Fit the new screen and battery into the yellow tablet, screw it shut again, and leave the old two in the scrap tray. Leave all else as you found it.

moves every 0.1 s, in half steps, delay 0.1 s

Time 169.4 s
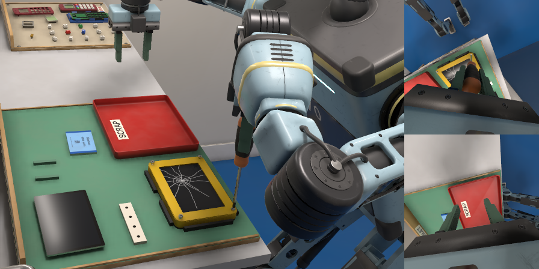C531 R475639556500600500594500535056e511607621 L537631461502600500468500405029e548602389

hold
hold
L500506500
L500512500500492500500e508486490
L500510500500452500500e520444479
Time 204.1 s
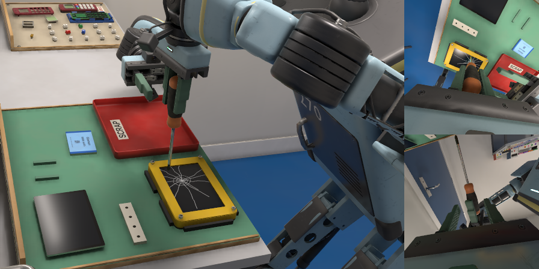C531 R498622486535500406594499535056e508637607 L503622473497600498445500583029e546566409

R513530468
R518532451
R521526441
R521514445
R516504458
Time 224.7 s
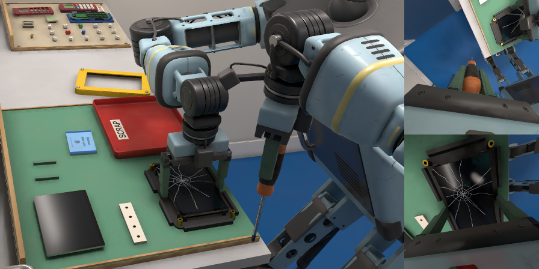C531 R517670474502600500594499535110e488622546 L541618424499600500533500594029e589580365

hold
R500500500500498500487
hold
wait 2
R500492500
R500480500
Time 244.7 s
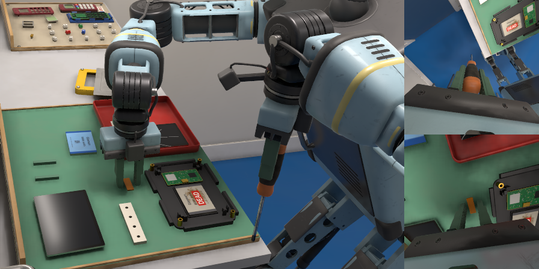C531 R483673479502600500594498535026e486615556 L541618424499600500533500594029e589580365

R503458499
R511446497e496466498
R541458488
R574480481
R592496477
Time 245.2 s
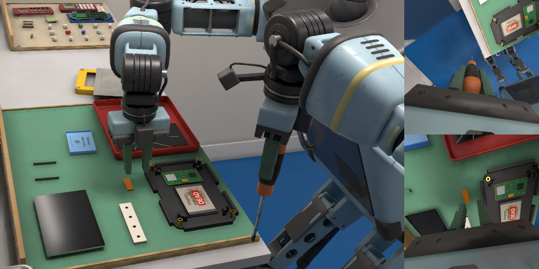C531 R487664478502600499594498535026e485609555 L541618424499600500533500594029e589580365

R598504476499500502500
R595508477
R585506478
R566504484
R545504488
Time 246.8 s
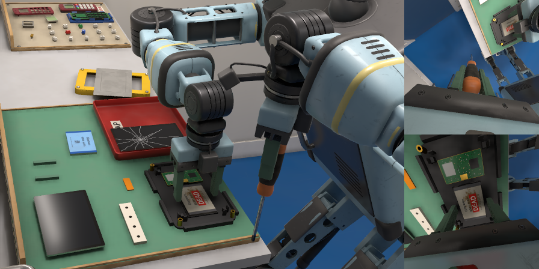C531 R518671470501600500594499535068e488615541 L541618424499600500533500594029e589580365

R500508500
R500504500
hold
hold
hold
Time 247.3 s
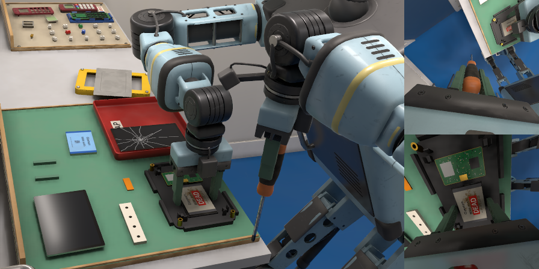C531 R519673470501600500594499535068e488616541 L541618424499600500533500594029e589580365

R500498500
hold
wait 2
R500500500500500500485
hold
hold
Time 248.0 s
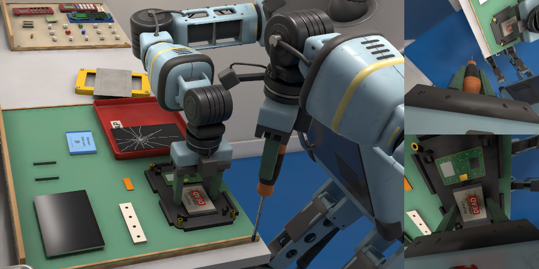C531 R518672470501600499594499535061e488616541 L541618424499600500533500594029e589580365

hold
hold
hold
R504500502501500498504
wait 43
R504500502499500502500
R504500500496500507500
R502498501493502512504
R503498499494500515500
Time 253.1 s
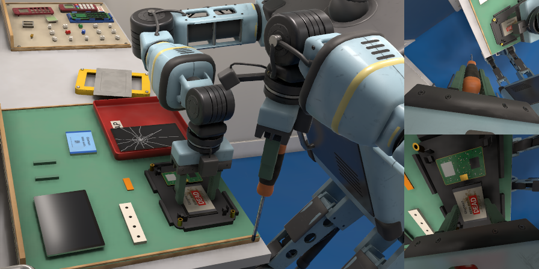C531 R518672470499600499594501535057e488615541 L541618424499600500533500594029e589580365

R503494499496500511500
R500488500498500504500
R500482500502500492500e498486504
R500480500508500481500
R498482499508500481500
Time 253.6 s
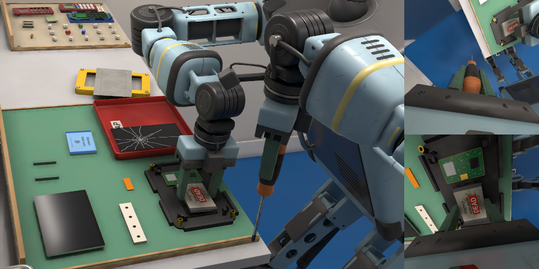C531 R519670470493600496593508535057e487613541 L541618424499600500533500594029e589580365

hold
hold
hold
R500486500
R497474505
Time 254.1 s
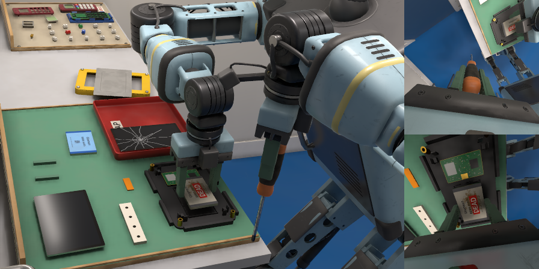C531 R519667470502600499594499535057e487612541 L541618424499600500533500594029e589580365

R486474529
R473484558
R459494584
R452500601
R451502607
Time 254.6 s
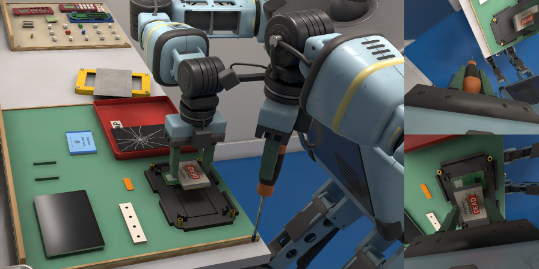C531 R513663481501600499594499535057e485610554 L541618424499600500533500594029e589580365

R451502607
R451502607e522490619
R449502606503500499500
R449502606
R449502606
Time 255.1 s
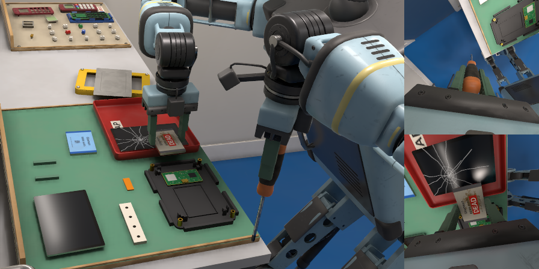C531 R499663510502600499594499535057e490609588 L541618424499600500533500594029e589580365

R451502607
R451502607
R452502601
R456500592e554488564
R465500572501500498500e541488545
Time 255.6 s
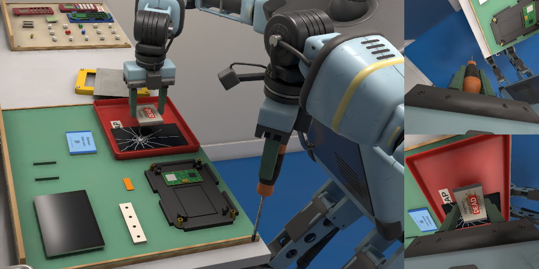C531 R487664536501600499594499535057e505608614 L541618424499600500533500594029e589580365

R476500548
R487502525
R496500507
hold
hold
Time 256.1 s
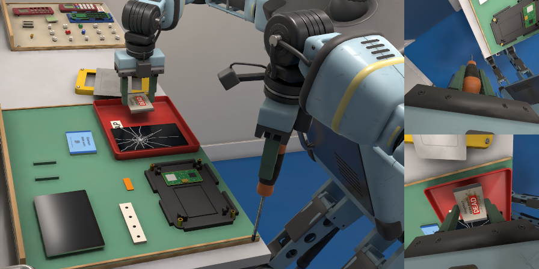C531 R480664551502600499593498535057e512606621 L541618424499600500533500594029e589580365

R499512497
R497526496
R496534498
R498534499
R500526500
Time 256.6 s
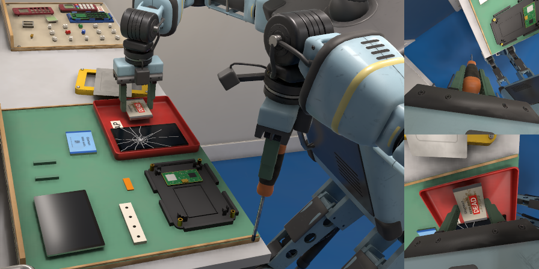C531 R480669550502600499594498535057e511608621 L541618424499600500533500594029e589580365

R502516501
R502508501
hold
hold
R502504501501500498511
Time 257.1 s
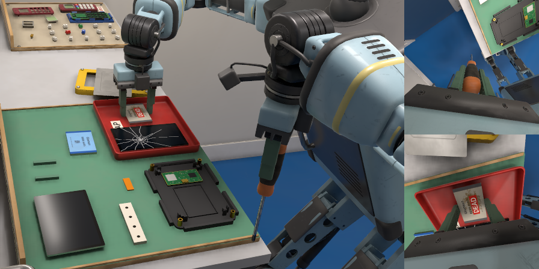C531 R480672550501600499594499535057e512609621 L541618424499600500533500594029e589580365

R502500501
hold
R498496499
R500486500
R499472497500502500500
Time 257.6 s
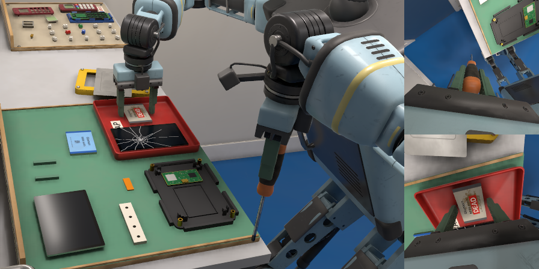C531 R480672550502600499594499535068e511609621 L541618424499600500533500594029e589580365

R497458494500508500500
R492454489500516500500
R486468483502544501500
R481486476502572501500e477490476
R478498470502584501500
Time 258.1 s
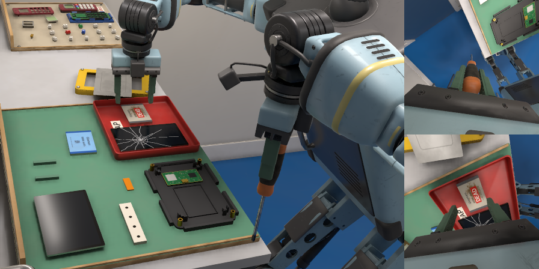C531 R478662547501600499599499512068e510607619 L541618424499600500533500594029e589580365

R475502466502586501500
R475504466502586501500
R475502466502584501500
R477502467501586503500
R477504467501586503500
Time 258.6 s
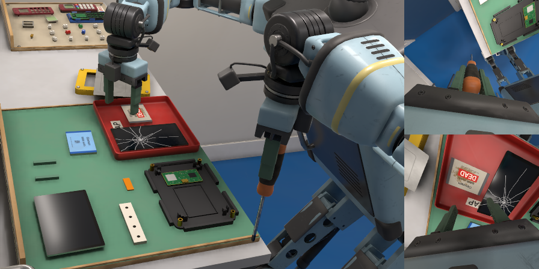C531 R471663538502600499578498437068e502607611 L541618424499600500533500594029e589580365

R475504466502586501500e476496464
R475502466502586501500
R475502466501586503500
R475504466502586501500
R475502466502586501500
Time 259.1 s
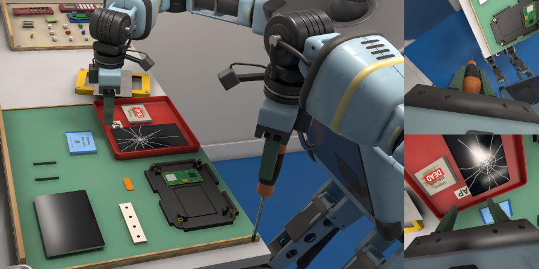C531 R465663529501600499508499400068e496607601 L541618424499600500533500594029e589580365

R475502466502586501500
R477504467502586501500
R475504466501586503500e485498465
R475502466501586503500
R477500467502584501500
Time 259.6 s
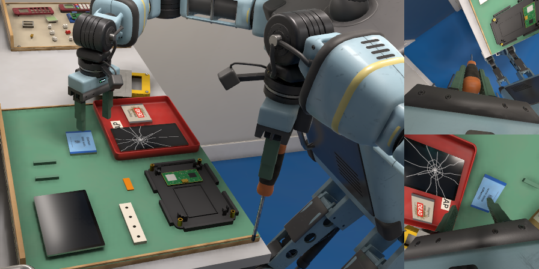C531 R458664520500600499433500426068e491609591 L541618424499600500533500594029e589580365

R480504471502576501500
R481502476502564501500
R489502487502536501500
R498500495500512500500
R500500500
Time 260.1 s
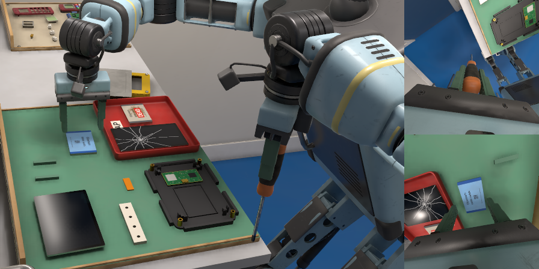C531 R453665514501600500405501470068e488610583 L541618424499600500533500594029e589580365

hold
R500502500
R500510496
R499520493
R498526492
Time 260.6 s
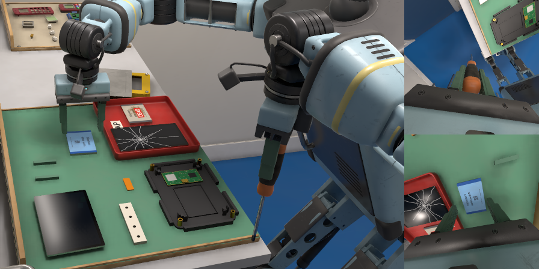C531 R453666513501600500405501470068e488610583 L541618424499600500533500594029e589580365

R497524494
R497522496
R499518497
R500512500
R500508500
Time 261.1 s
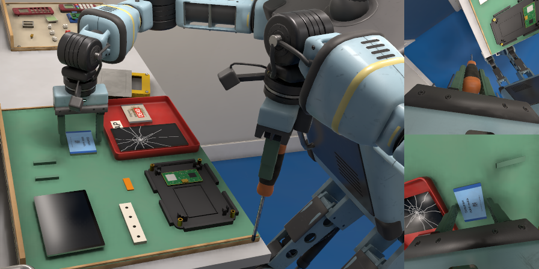C531 R453672512501600500405501470068e488613581 L541618424499600500533500594029e589580365

hold
hold
hold
R500500500500500500485
hold
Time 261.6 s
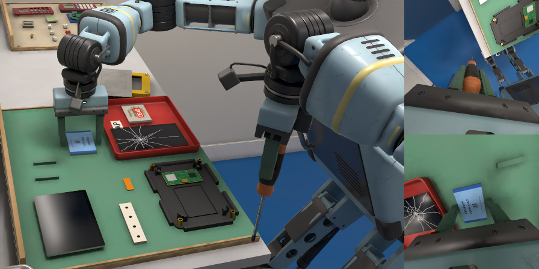C531 R453673512501600500405501470067e488613581 L541618424499600500533500594029e589580365

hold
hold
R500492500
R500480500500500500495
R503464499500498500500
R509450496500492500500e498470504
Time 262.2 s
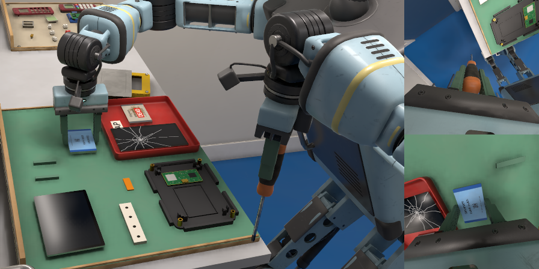C531 R453672512501600500405501470057e488613581 L541618424499600500533500594029e589580365

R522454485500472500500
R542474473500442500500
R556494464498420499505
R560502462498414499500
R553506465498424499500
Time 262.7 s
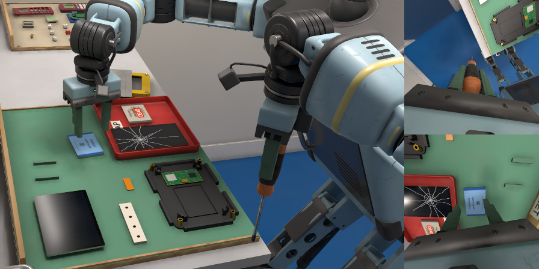C531 R461662507500600500423500436053e487608580 L541618424499600500533500594029e589580365

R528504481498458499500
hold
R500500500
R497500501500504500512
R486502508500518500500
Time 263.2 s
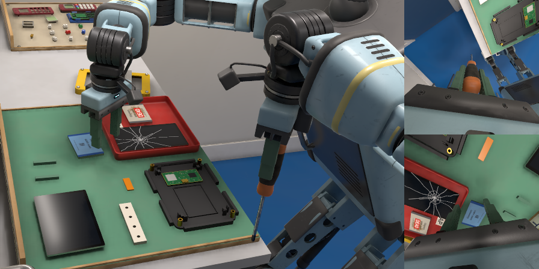C531 R468663502500600499450499413053e487609578 L541618424499600500533500594029e589580365

R474502518500538500500
R461504526501556498500
R454504530503564499500
R458504527503558499500
R468504521500546500500
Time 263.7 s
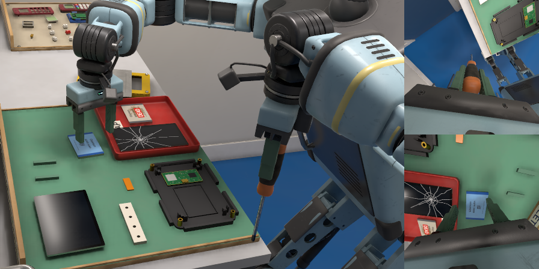C531 R460664507501600500422501438065e487610580 L541618424499600500533500594029e589580365

R484502512500526500500
hold
hold
R498500499
hold
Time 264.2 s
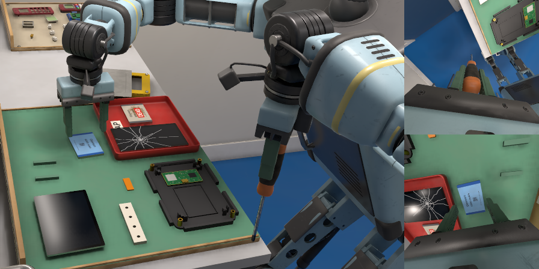C531 R456664510502600499410501457065e488610581 L541618424499600500533500594029e589580365

R500502500
R500512500
R500522500
R500528500
R500526500
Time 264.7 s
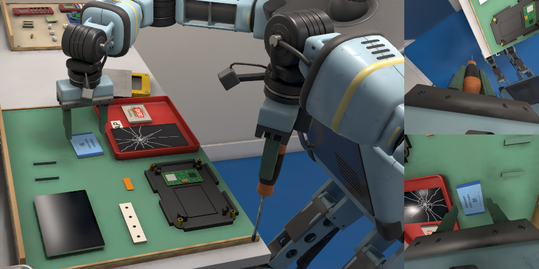C531 R456667510502600499410501457065e488611581 L541618424499600500533500594029e589580365

R500522500
R500518500
R500514500
R500510500
hold
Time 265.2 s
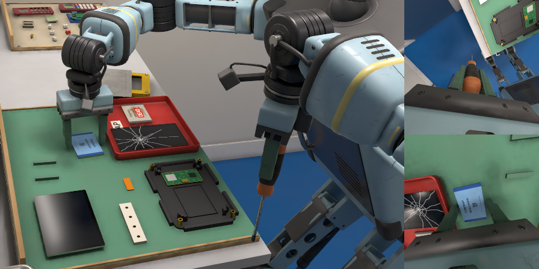C531 R456672510501600500410501457065e488614580 L541618424499600500533500594029e589580365

hold
hold
R500500500500500500488
hold
hold
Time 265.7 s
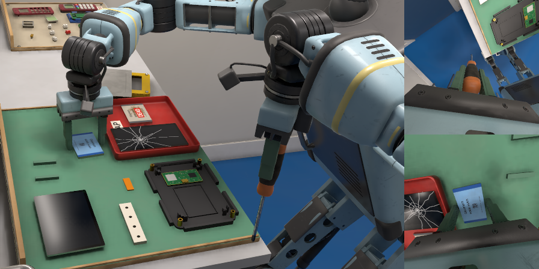C531 R456673510502600500410501457058e488614580 L541618424499600500533500594029e589580365

hold
R500492500500500500495
R500478500
R504460497500496500500
R511448492500488500500e497470501
R525454484500466500500
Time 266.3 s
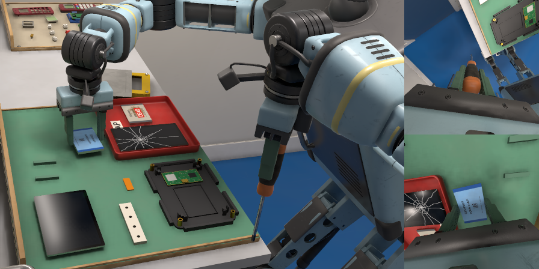C531 R456668510502600499410501456057e488612580 L541618424499600500533500594029e589580365

R545476472500436500500
R560496462498414499500
R563504459498410499500
R563504459498410499500
R565504460498408499500
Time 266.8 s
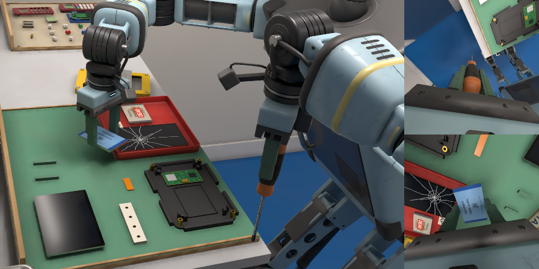C531 R466663503501600500444500417057e487609577 L541618424499600500533500594029e589580365

R566506458498408499500e495498468
R566506458498408499500
R564504458498410499500
R563504459499410497500
R566504458499410497500
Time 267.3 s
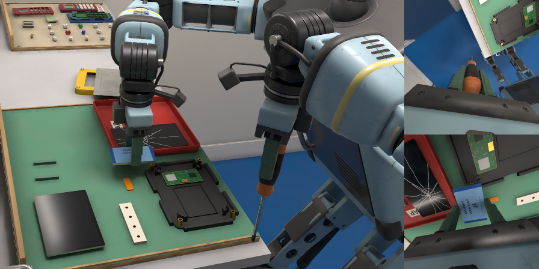C531 R486664491500600500535500406057e485610568 L541618424499600500533500594029e589580365

R566504458498410499500
R565504460498410499500
R563504459498408499500e502494446
R564504458498408499500
R564504458498408499500
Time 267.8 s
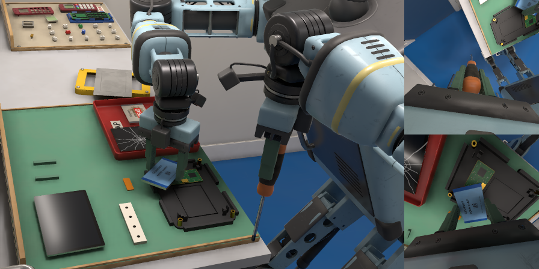C531 R503666479501600500594499465057e485610555 L541618424499600500533500594029e589580365

R560504462498416499500
R551504469498428499500
R535502478498452499500
R516500491498478499500
hold
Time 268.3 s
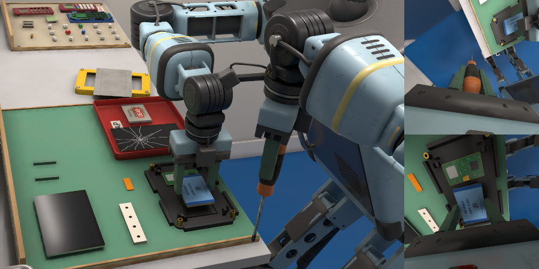C531 R517667470501600500595500531057e487611541 L541618424499600500533500594029e589580365

hold
hold
R500514500
R500528500
R500526500
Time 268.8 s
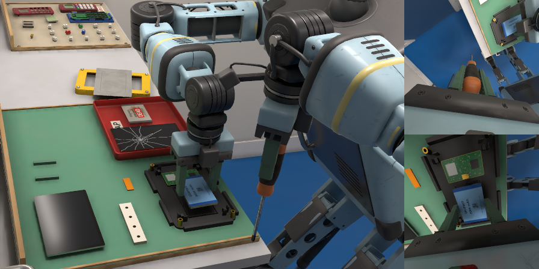C531 R518668470501600499593500536057e487612541 L541618424499600500533500594029e589580365

R500516500
R500510500
R500510500
R499512502
R499518502
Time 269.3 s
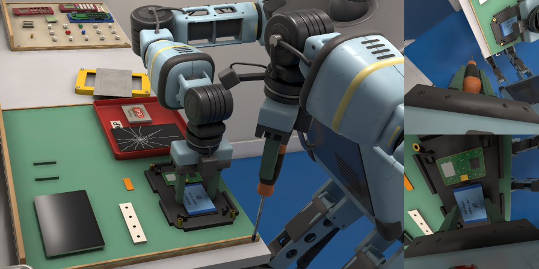C531 R518672470501600499594500535057e487614541 L541618424499600500533500594029e589580365

R499518502
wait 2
R499510502
R499502502
R499496502
R499494502
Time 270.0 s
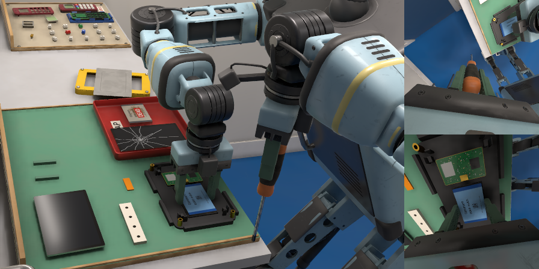C531 R518672470500600499593500535057e487614541 L541618424499600500533500594029e589580365

R500494500503502499500
hold
hold
R500498500500500500500
hold
R502502501
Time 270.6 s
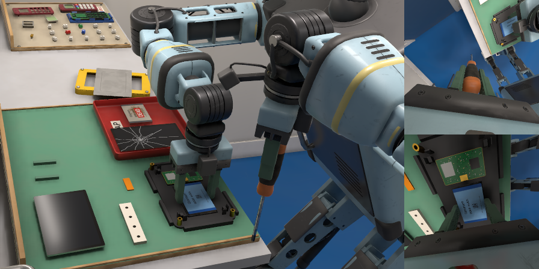C531 R518672470501600500594499535057e487614541 L541618424499600500533500594029e589580365

R502506501
hold
R500502500
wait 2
R500502500500500500511
R500500500
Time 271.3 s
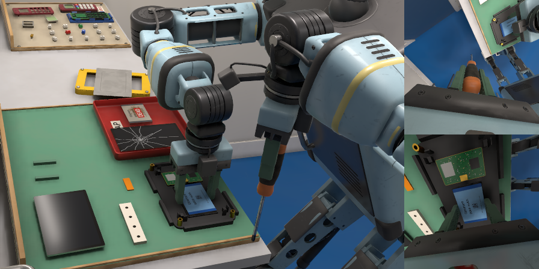C531 R518672470501600499594499535057e487614541 L541618424499600500533500594029e589580365

hold
R500496500
R500488500
R500476500
R495460502
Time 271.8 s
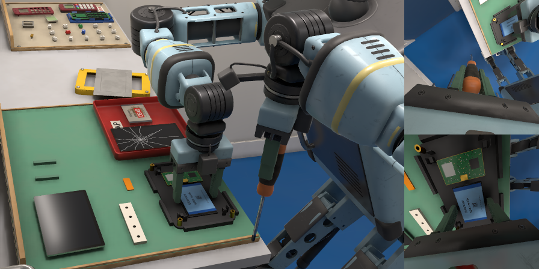C531 R518671470501600499594500535068e487614541 L541618424499600500533500594029e589580365

R484450505
R453466515
R420490525
R402504529
R402508529
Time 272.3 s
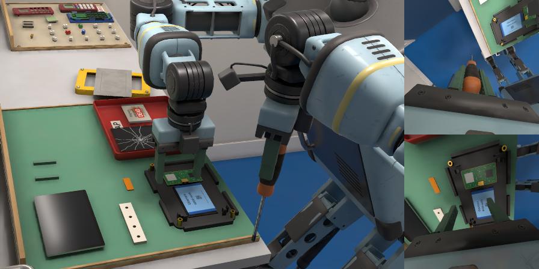C531 R506663474501600499594499535068e486609548 L541618424499600500533500594029e589580365

R408510527e496494541
R418510526
R437506520502500501500
R456506515
R476502507
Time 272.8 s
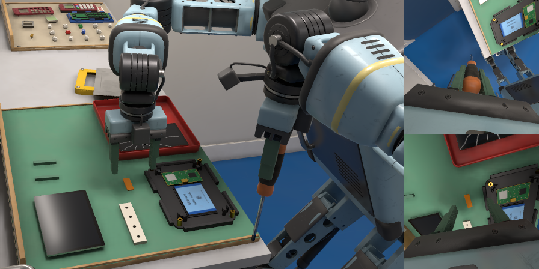C531 R484665481501600500594499535068e485609558 L541618424499600500533500594029e589580365

hold
R501500498500500500500
hold
R500502500500500500460
R500504500500500500460
